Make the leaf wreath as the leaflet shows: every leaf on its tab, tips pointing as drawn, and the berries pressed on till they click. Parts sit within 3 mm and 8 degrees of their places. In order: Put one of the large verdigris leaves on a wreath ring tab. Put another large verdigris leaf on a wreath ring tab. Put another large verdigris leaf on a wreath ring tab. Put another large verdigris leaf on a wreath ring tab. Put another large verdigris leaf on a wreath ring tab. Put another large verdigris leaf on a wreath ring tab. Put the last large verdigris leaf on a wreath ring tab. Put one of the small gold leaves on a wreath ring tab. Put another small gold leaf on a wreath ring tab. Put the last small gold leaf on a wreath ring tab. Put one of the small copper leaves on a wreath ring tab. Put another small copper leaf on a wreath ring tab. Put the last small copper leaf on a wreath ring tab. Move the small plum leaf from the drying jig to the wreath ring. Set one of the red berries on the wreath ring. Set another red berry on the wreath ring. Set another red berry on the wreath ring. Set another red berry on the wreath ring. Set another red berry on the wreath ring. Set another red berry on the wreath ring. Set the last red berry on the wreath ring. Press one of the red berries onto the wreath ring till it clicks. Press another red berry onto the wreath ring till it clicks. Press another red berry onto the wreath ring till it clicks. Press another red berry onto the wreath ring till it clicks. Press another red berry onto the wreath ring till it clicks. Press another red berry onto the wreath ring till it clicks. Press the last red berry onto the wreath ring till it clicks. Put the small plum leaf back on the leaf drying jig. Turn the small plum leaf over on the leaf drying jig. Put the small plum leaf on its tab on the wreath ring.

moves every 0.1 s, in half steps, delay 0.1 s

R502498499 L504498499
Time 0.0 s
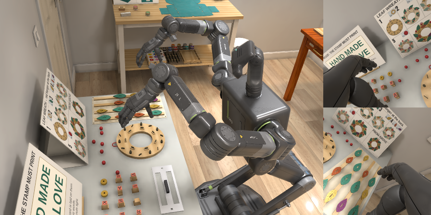C538 R489708608500600500406500467096t515488623i521606624m504606625r487607622l472604602e578680651 L480696484500600500595500533096t515512623i521394624m504394625r487393622l472396602e551676434

B502496496
B505485488
R500498500 B510470477
B514459468
L493500512 B516454463
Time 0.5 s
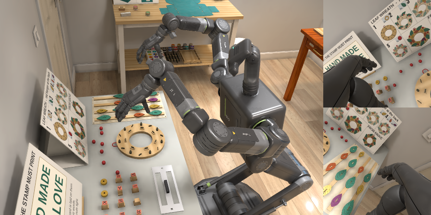C538 R488707618500600500404500471096t515488623i521606624m504606625r487607622l472604602e578680657 L475696495500600501596500529096t515512623i521394624m504394625r487393622l472396602e544676441

B515454463
B512462469
B508476480
hold
hold
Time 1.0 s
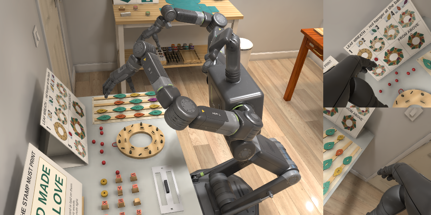C538 R486708649500600499402500482096t515488623i521606624m504606625r487607622l472604602e581680677 L459696528500600499598500518096t515512623i521394624m504394625r487393622l472396602e523676466

hold
hold
hold
hold
hold
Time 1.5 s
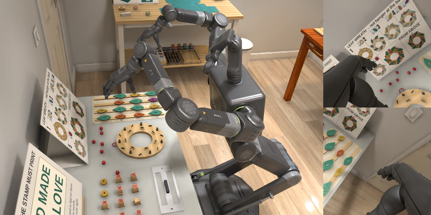C538 R486708647500600500402500481096t515488623i521606624m504606625r487607622l472604602e581680677 L460696526500600500598500518096t515512623i521394624m504394625r487393622l472396602e522676467

hold
hold
hold
hold
L502498499
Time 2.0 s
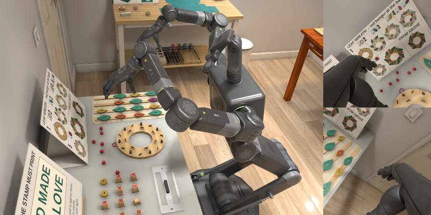C538 R486708647500600500402500481096t515488623i521606624m504606625r487607622l472604602e581680677 L460696526500600500598500518096t515512623i521394624m504394625r487393622l472396602e522676466

Ri499500500m500490500r500497501
Ri497500500m500466493r500476499l501488505
Ri495500500m501446471r501442481l505457504
Ri495500500m502453457r502442455l507438480
Rm501476463r503466451l505453456
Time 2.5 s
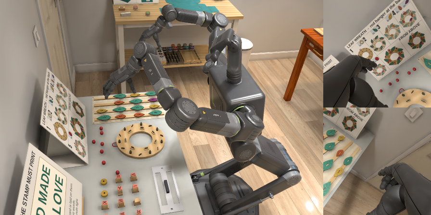C538 R486708647500600500402500481078t515488623i517605624m505557606r488559611l475572608e581680677 L460696526500600500598500518096t515512623i521394624m504394625r487393622l472396602e522676466

Rm501493482r501491470l502481459
Rm501498493l500499478
Rm500500495r500500498l501500495
Rm500500496r500500498l501500498
Rr500500498l501500498
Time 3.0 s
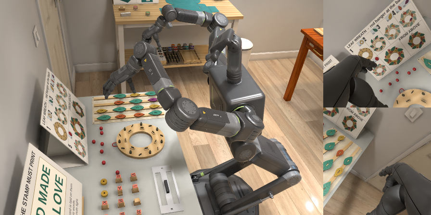C538 R486708647500600500402500481072t515488623i515605624m506544575r490540570l479538562e581680677 L460696526500600500598500518096t515512623i521394624m504394625r487393622l472396602e522676466

Rr500500498
Rr500500498l500501499
R501500498498502499500
R501506496493504498500e495512506
R500516492486506496500r500501499e495524510
R499524488479510493500e485534513
R495532483472514489500e480544516
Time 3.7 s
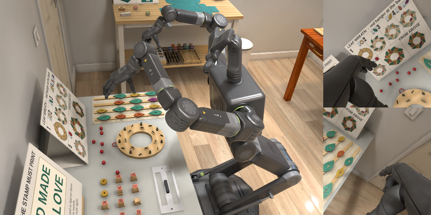C538 R486709647502600495401501484072t515488623i515605624m506543574r490540567l479539560e580682678 L460696526500600500598500518096t515512623i521394624m504394625r487393622l472396602e522676466

R491538476468516484500e470550517
R488544466463516481500e461556515
R484548453460518476500e450564514
R482546439461518472500e441564511
R480546424461516467500e429566506
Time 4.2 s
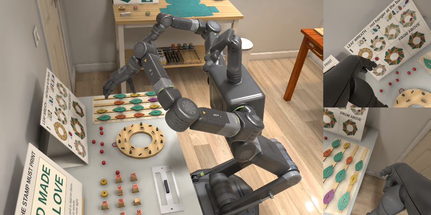C538 R484720639513593466401512495072t515488623i515605624m506543574r490540566l479539560e572695681 L460696526500600500598500518096t515512623i521394624m504394625r487393622l472396602e522676466

R478544409465514464500e418560499
R478538394467514459500
R479532383475512455500e394542480
R483524376485510454500e387532470
R490518370495510454500e385506460
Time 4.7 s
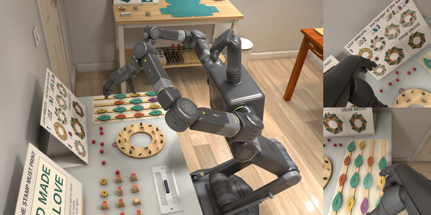C538 R479729615534572439410543500072t515488623i515605624m506543574r490540566l479539560e551709680 L460696526500600500598500518096t515512623i521394624m504394625r487393622l472396602e522676466

R496512370506512455500e388484451
R501506375517514458500e389468440
R506502384527516463500e395452430
R510504399537520471500e408434425
R510500418546526478500e423420422
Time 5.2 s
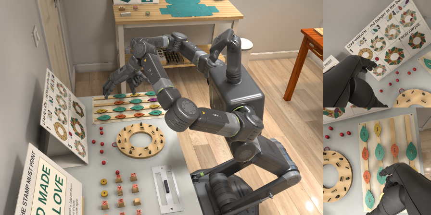C538 R478733585552560439432572513072t515488623i515605624m506543574r490540566l479539560e524705667 L460696526500600500598500518096t515512623i521394624m504394625r487393622l472396602e522676466

R508498435551530489500e439408418 Le501498502
R504496455553534497500e455404417
R501492475555538503500e472400418
R498486494559544508500e486396417
R499484513558546512500e500402421
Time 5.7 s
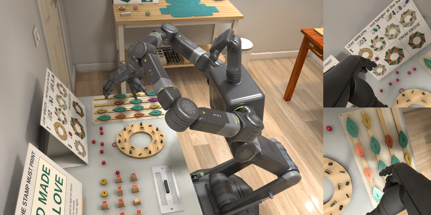C538 R479733571544578455448562558072t515488623i515605624m506543574r490540566l479539560e510683647 L460696526500600500598500518096t515512623i521394624m504394625r487393622l472396602e523676467

R495476526555546517500e511410428
R495470533549544519500e517422435
R493464535544542523500e522428440
R495464535538538522500e524440447
R495462535534534524500e526448453
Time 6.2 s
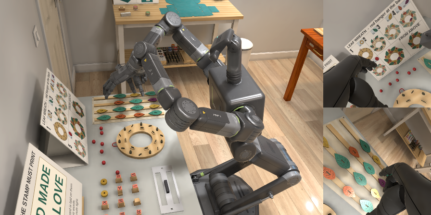C538 R477729578519597482472523593072t515488623i515605624m506543574r490540566l479539560e513662630 L460696526500600500598500518096t515512623i521394624m504394625r487393622l472396602e522676467

R498464530529528521500e522460460
R498470521521520517500e516470470
R500478515513514511500e511480480
R500488508506508507500
hold
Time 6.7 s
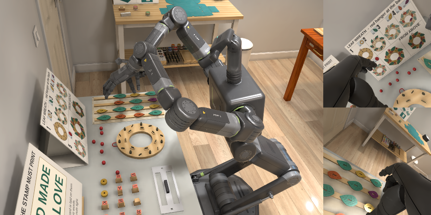C538 R475721586501600501492499600072t515488623i515605624m506543574r490540566l479539560e518652622 L460696526500600500598500518096t515512623i521394624m504394625r487393622l472396602e522676467

hold
hold
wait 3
R506496498
hold
hold
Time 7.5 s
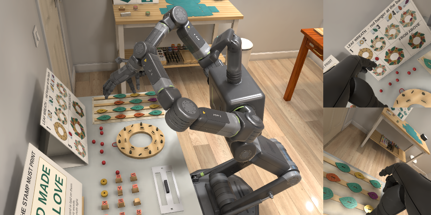C538 R475721586500600502494498600072t515488623i515605624m506543574r490540566l479539560e519652622 L460696526500600500598500518096t515512623i521394624m504394625r487393622l472396602e522676467

hold
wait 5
R493508498t500505502i500489502 L511498487499500504500
R482520495502500499500t500510502i500484502 L520498469500500506500
R464544492t500511501i500485501 L533498441
R449564488t500512500i500489500 L543498419
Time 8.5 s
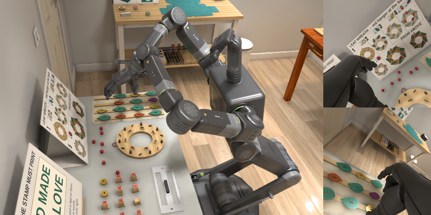C538 R472723586500600502494498600057t515495625i515592626m506543574r490540566l479539560e517652621 L462696523497600499598503518096t515512623i521394624m504394625r487393622l472396602e524676463

R435584485t500510500i500489500 L554498399
R430592487t500510500i500490500e444558458 L558498392
R432596486t500511500i500496500e442572465 L563496386
R438588489t500505500e447576474 L563496386
R456572492t500505500i501491499m500500499r500500499l500500499e460564483 L563496388
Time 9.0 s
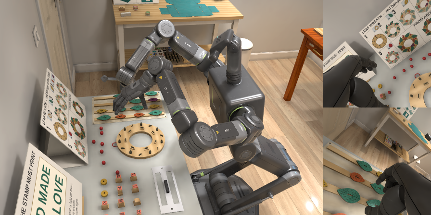C538 R456745582501600503494497600034t515512625i515579626m506543574r490540566l479539560e505665612 L475696497497600500598503519096t515512623i521394624m504394625r487393622l472396602e535681441

R472554496t500499500i500498500m500501500e470554490 L563498388
R487536498t500503500m500500501e482540501 L563498388
R496522501m500500501e487530506 L563498388
R501510502l500500501 L562496389
Ri500501500 L562498391e596530449
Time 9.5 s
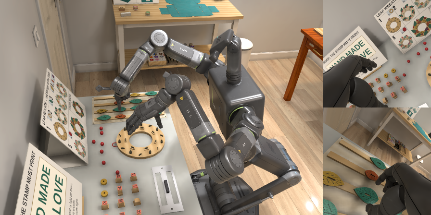C538 R451756581500600503494497600029t515515625i515577626m506544575r490540566l478539559e498678610 L491696469497600500598503518096t515512623i521394624m504394625r487393622l472396602e555688422

L562498389
Rr500500501 L560498391
L556500398
L551498408
L539496433
